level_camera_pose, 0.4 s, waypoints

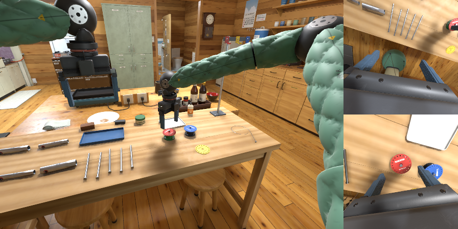R -10 385 699, 0 100 0, 67 0 74, 89. L -227 164 441, 0 100 0, 92 0 39, 110. Camera 478, 0 44 90, 100 0 0
R498596425500600500567500574089 L443541360500600500592500539110

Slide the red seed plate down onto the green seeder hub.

R500581420500600500567500574089
